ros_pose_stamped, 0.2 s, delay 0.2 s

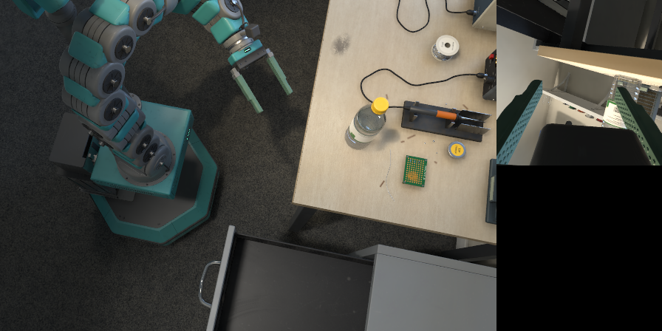R 407 131 779, 67 -67 -31, 66 74 -15, 80. Camera 447 -301 1803, -6 24 -97, 98 20 -1
pose: {position: {x: 0.4073, y: 0.1313, z: 0.7791}, orientation: {x: 0.249, y: 0.771, z: -0.266, w: 0.522}}
gripper: {position: 0.0800}

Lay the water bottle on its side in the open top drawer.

pose: {position: {x: 0.4927, y: 0.1195, z: 0.8311}, orientation: {x: 0.167, y: 0.868, z: -0.111, w: 0.453}}
